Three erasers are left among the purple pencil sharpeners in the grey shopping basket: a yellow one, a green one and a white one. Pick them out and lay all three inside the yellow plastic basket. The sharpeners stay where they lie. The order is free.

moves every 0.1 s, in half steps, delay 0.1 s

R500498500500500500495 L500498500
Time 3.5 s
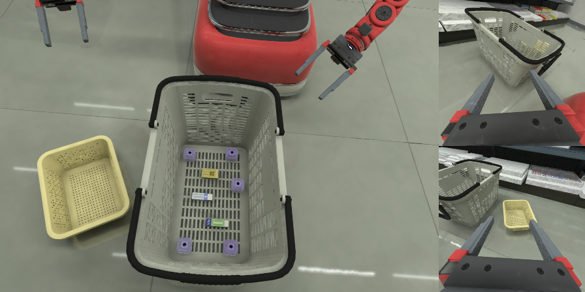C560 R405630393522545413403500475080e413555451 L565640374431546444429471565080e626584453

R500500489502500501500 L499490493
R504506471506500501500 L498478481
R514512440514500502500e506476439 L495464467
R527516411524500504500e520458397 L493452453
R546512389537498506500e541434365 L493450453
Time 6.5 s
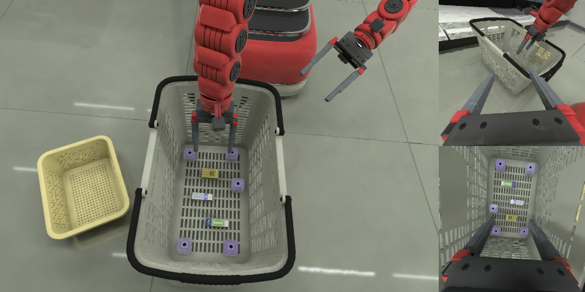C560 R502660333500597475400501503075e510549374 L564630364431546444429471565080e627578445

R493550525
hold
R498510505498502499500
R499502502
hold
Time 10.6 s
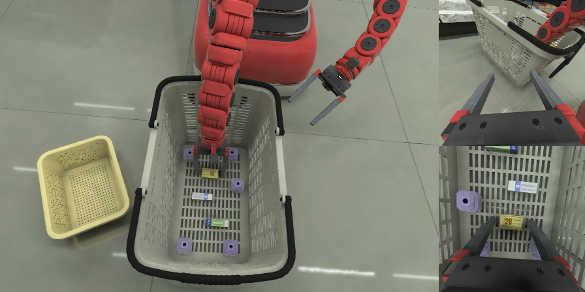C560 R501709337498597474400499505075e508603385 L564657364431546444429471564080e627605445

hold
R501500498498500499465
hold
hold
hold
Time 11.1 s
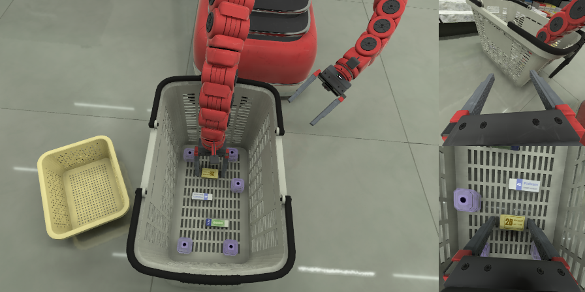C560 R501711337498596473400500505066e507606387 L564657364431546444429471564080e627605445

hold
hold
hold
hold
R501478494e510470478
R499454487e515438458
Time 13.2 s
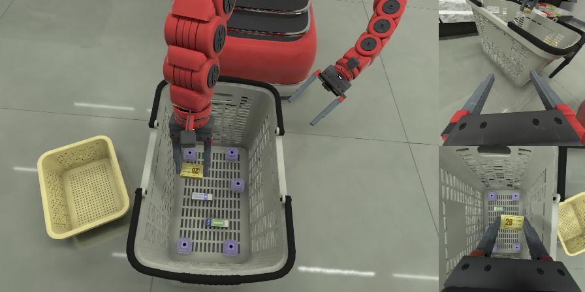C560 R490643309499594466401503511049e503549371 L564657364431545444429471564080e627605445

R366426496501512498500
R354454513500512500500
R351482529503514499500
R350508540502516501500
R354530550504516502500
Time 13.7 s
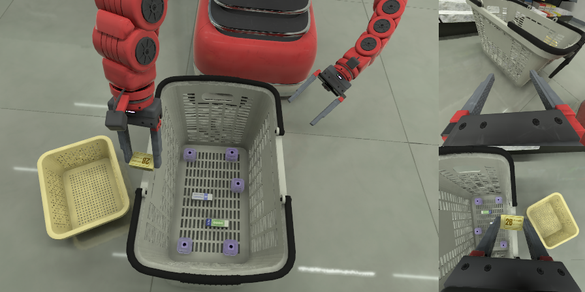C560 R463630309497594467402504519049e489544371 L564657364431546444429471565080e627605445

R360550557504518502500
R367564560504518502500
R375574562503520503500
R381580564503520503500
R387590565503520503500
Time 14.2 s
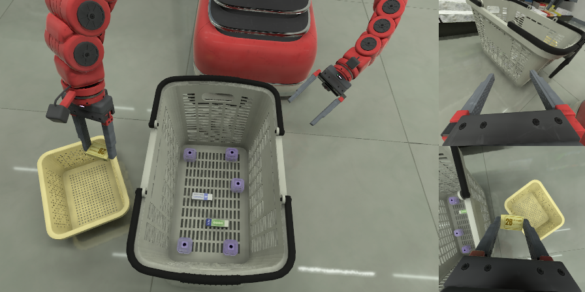C560 R437641320492595470405502531049e471550374 L564657364431546444429471564080e627605445

R395598567503520503500
R403606564501518503500
R410610562501518503500
R424608551499516502500
R443602542499512502500
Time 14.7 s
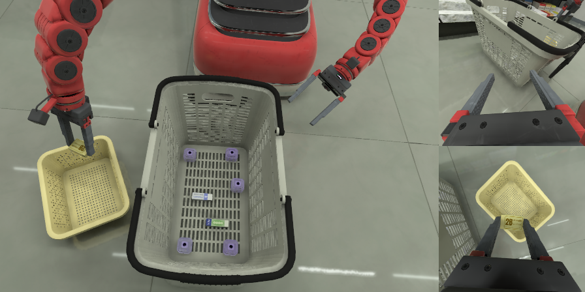C560 R417660332487596474410500543049e457566378 L564657364431546444429471564080e627605445

R465586528497508501500
R483564514497506501500
R494542508
hold
R500506500
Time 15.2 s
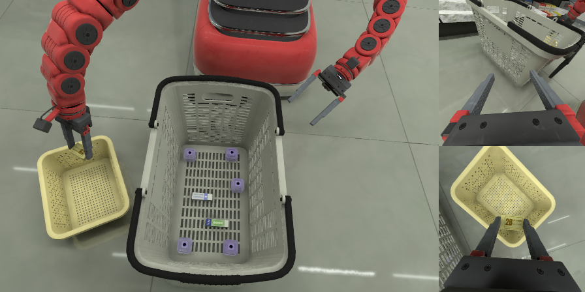C560 R411675336486596474412499547049e450582384 L564657364431546444429471564080e627605445

hold
hold
hold
hold
R502506501e498514504 L500506500e500508500
R500520500e498528504 L500520500e500522500
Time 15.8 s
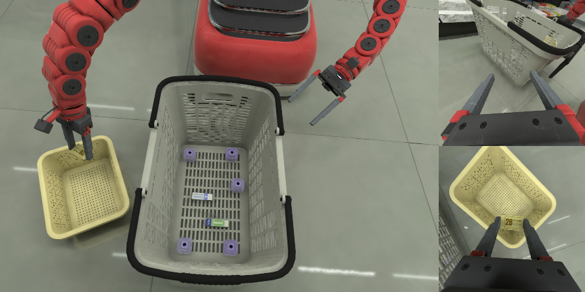C560 R411676336485595474412500547049e450583385 L563657364431546444429471565080e627605445

R499538502e498546504 L500540500e500542500
R499556502e496560505 L502558501e500558500
R500564500498500499500e494566504 L502566501e498566499
R500562500e495564502 L500562500e498564499
R500560500e496562500 L500560500e498562499
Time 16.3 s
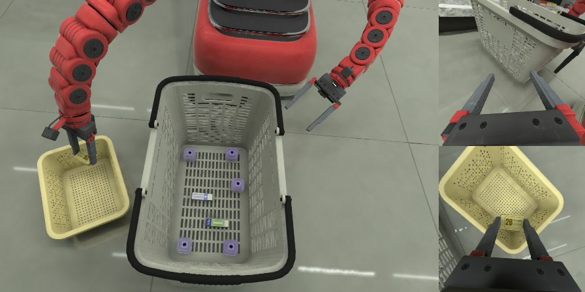C560 R411685336486595474412500548049e450592385 L564666364431546444429471565080e627613445

R502556501e500560500 L500556500e500558500
R502556501e500560500 L502556501e500558500
R502556501e500560500 L502556501e500558500
R501554498e498558499 L500556500e501558498
R500548500e501554498 L500552500e503554499
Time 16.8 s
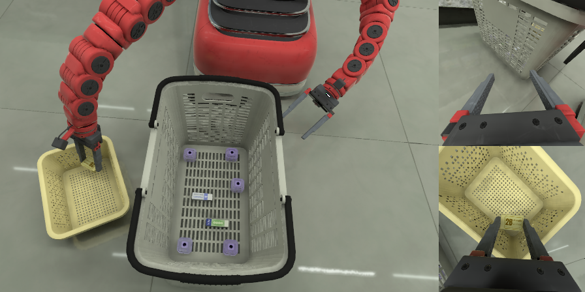C560 R411696336486595474412500547049e449603386 L564678364431546444429471565080e627625445

R500536500e504544495 L500538500e505542498
L500522500
hold
hold
hold
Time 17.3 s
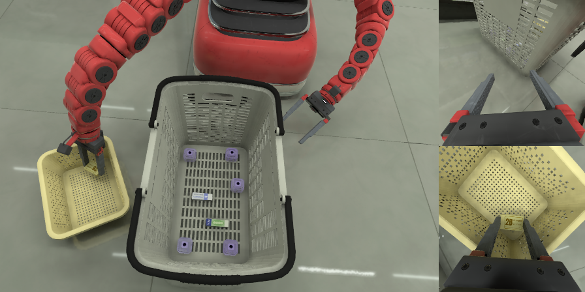C560 R411702336486595473412500547049e450611385 L564684364431546444429471564080e627632445

hold
hold
R501514503502500501500
R501526503
R503538503
R501540503
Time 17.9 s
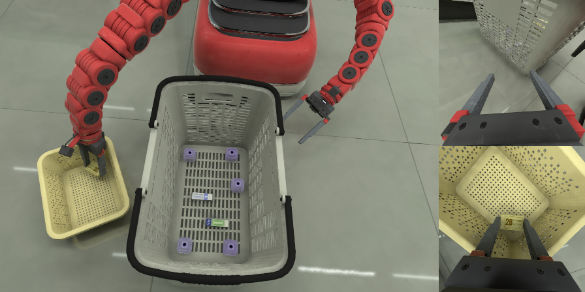C560 R411705337485596475412499548049e449612385 L563684364431546444429471565080e627632445

R502528501e474530519
Re481522518
Re491514511
R499496497e495506506
Re497502501
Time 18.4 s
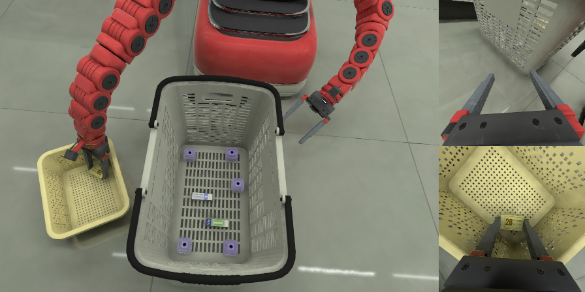C560 R412710337486596475412499547049e446616387 L564684364431546444429471564080e627632445

R500496500 L500498500
hold
hold
R502504501497498501500e505496494
R500506500492498503500e512494492
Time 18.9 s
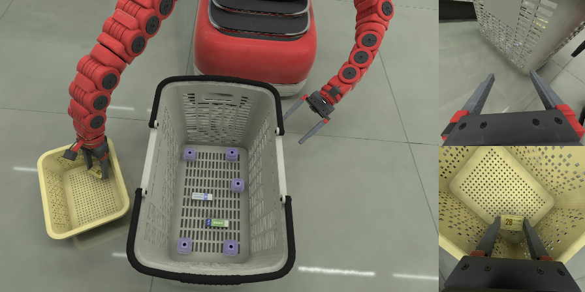C560 R411709336486596474412499547049e446617388 L563684364431546444429471565080e627632444

R498506499
R497502497494500504513 L499498502
R497500497
hold
R500500500 L500498500
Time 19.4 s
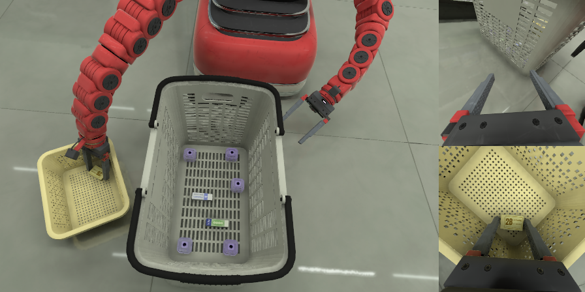C560 R411711336484594471412500547061e447617388 L563684364431546444429471565080e627632445

hold
L500498500
hold
hold
R502496501
hold
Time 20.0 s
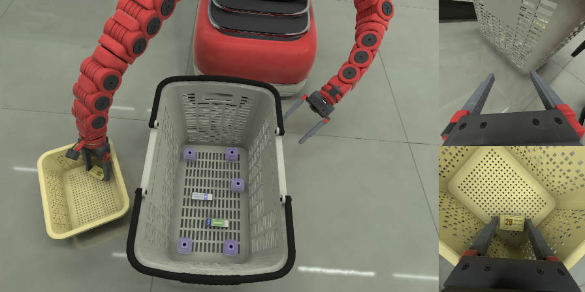C560 R411711336484594471412500547062e447617388 L564684364431546444429471564080e627632445

hold
hold
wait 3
R502498501
R504496502e505492494
Re505492494
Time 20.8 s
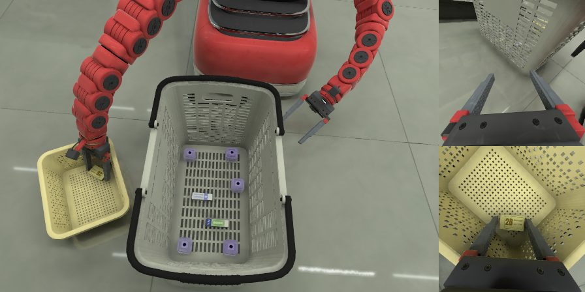C560 R411711336484594471412500547062e447617388 L564684364431546444429471565080e627632445

hold
hold
hold
hold
R498478499 L511494485499502502500
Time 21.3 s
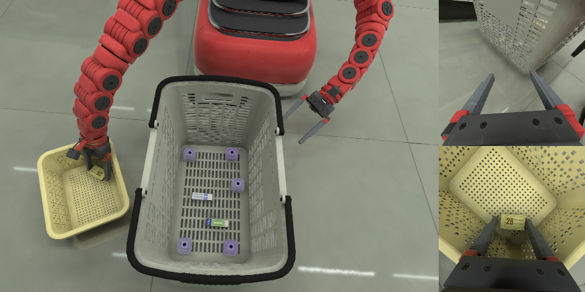C560 R412711336484594471412500547062e448616387 L564684364431546444429471565080e627632445

R500456500500498500500 L522492471500506504500e498516475
R504418495500494500500e504394458 L536490450500508504500e498518460
R514390493503492497518e506370457 L546490437500510504500
R526368486505488494500e505358460 L548488432502512505500
R537358477507486490500e507358470 L552486429501512507500e500502441
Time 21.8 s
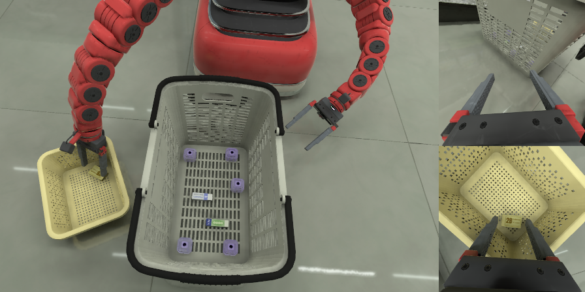C560 R411700336485594470410500544062e447603382 L569683357427544447433470568080e627634440

R546356472508484488500e509366475 L550484428501512507500e496502406
R550354468508482488500e523384482 L552486429502512505500e494494398
R556360464508482486500e544416485 L551486426502514505500e490486386
R559366463508480488500e558442484 L550484428500512504500e478480380
R559380463509482489500 L544486437502510505500e475474381
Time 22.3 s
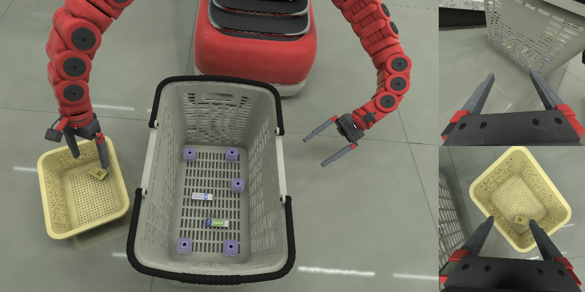C560 R419675330493596471407504535080e450577377 L578681344421541453440467572080e627635423

R555396466506484492500e546466481 L536490444502508505500e475468385
R553406465506486492500e541480481 L531490450503508503500e484460385
R562406460504486491500e540478479 L527490455501508503500
R572398453504484491500 L522488462501508503500
R588394446504484491500 L517488473
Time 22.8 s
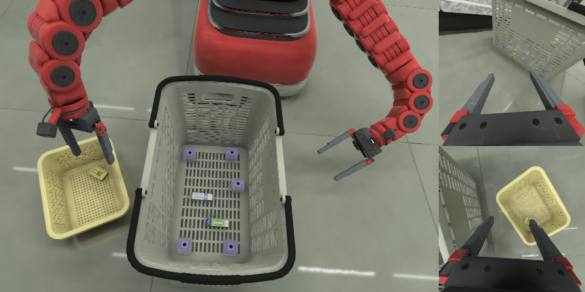C560 R430655323502597474404509526080e460570375 L586679333417538459446464576080e623630400

R597394441501484492500
R604400435501486494500e552474467 L507494494501502498500e507490485
R613410435500486496500e559484467 Le504496491
R621424436499488497500e570490466
R632438437496488498500
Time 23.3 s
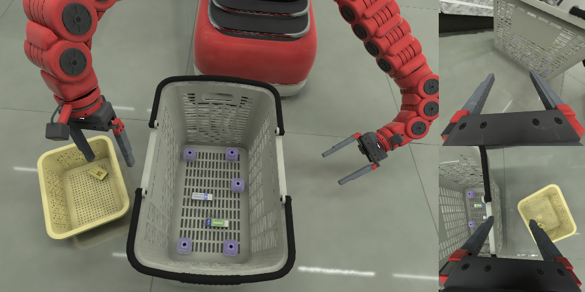C560 R449634310509597475402513516080e469563369 L588678330416537461448463577080e625625392

R638462442496490500500
R642486448493492501500
R637522464491494505500e605512495
R628554479490496507500e606534509
R613584498490496508500
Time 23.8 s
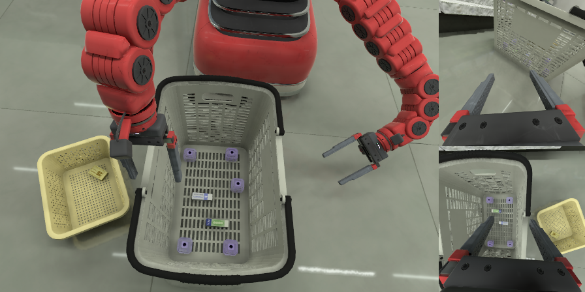C560 R475631300510596473401512509080e486562365 L588678330416537461448463577080e625625392

R595606514490496508500
R576622530491496511500
R557630539491498511500
R536624543491500511500e548542535
R522614543491502511500e526518521
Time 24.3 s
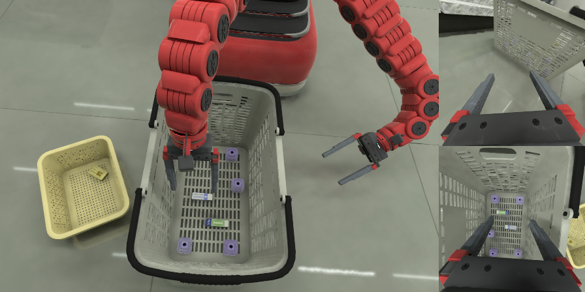C560 R492652303505594467400507506080e503572370 L588678330416537461448463577080e625625392

R519600541491500509500e507502510
R518604543491498509500e499516506
R517612549492498507500
R511616549492498507500
R505610546
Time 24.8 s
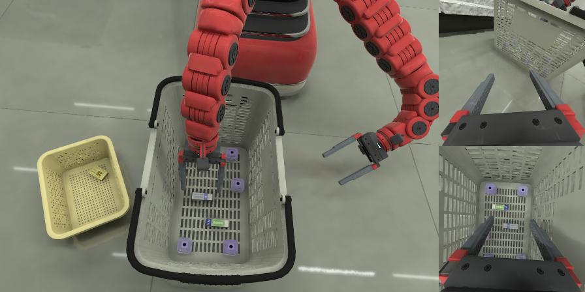C560 R495674311499593463400502507080e506576373 L588678330416537461448463577080e625625392

R500594539497500503500
R497574531e492548494
R495548520e496534498
Re500524500
hold
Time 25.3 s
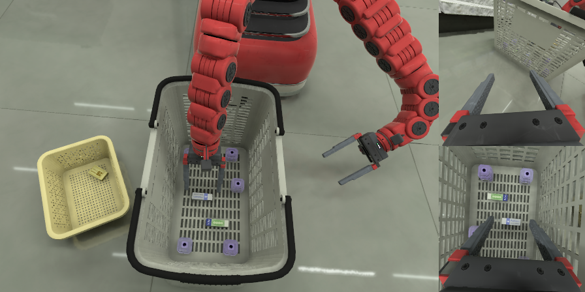C560 R496690317497592461400500506080e505586372 L588678330416538461448463577080e625625392

hold
hold
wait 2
R500504500e501508498 L499504502e502508496
R500518500e501522498 L499518502e502520496
R500532500e501536498 L500532500e502534496
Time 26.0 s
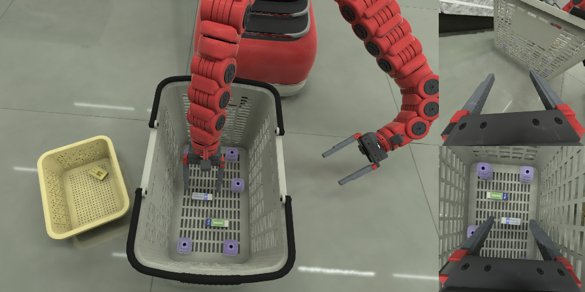C560 R495690317498592461400500506080e505587372 L588678330416537461448463577080e625625392

R500538500e500542500 L500536500e501540498
R500528500e500534500 L502528501e501534498
Re500520500
R500504500
hold
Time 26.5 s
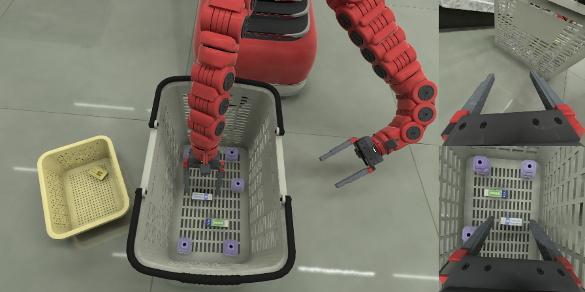C560 R495696317498592461400500506080e505593372 L588684330416537461448463577080e625631392

hold
hold
R500500500
R499512502
R497526501499500502500e509530500
R497540501e517550506
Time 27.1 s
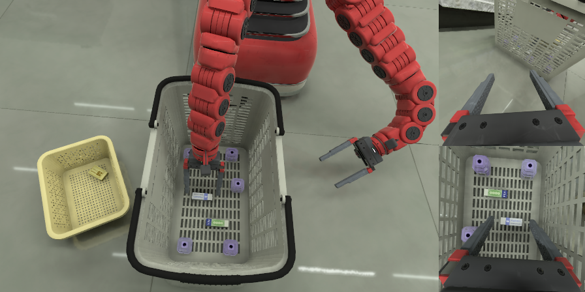C560 R496697317498592461400500506080e505593372 L588684330416537461448463577080e625631392

R499550502e517564506
R499552502
R500544500
R500538500
R502528501
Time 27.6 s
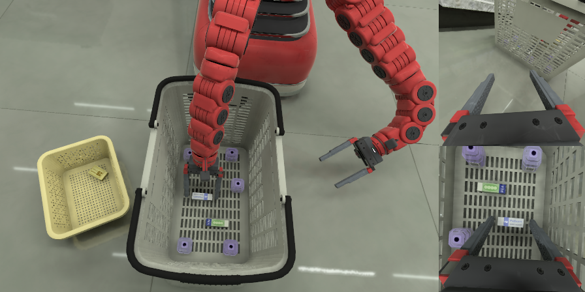C560 R495707317497592461400499506080e507603373 L588684330416537461448463577080e625631392

R502518501
hold
hold
R500498500498500499470
R500498500
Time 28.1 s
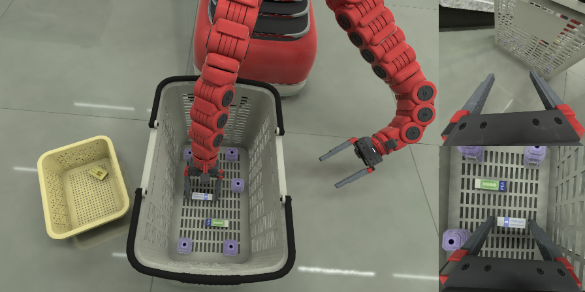C560 R495710317497592461400499506080e508607373 L588684330416537461448463577080e625631392

hold
hold
hold
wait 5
R499480497
R498458495501500498500
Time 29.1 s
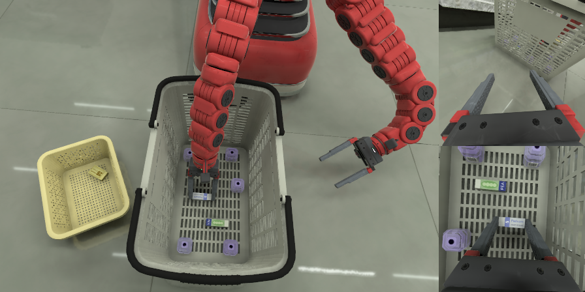C560 R495710317497592460400499506058e507607373 L588684330416537461448463577080e625631392

R501422487501498494500e484430493
R502394481502498490500e480416495
R505372469502498486500e470398493
R504362462501498483500e460394491
R501356454501500478500
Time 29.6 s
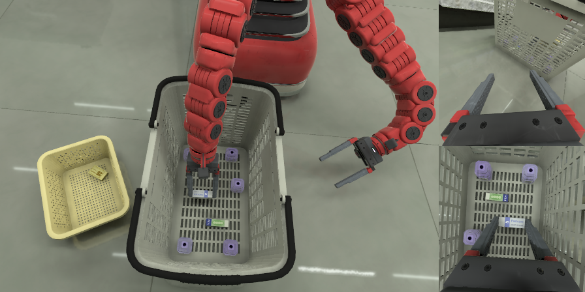C560 R496694314502592460400504505058e505595372 L588684330416537461448463577080e625631392

R498352451502498477500
R492352450503498475500e469428497
R492350450503498475500
R482352448503500475500e467448485
R476352447503500475500e464464482
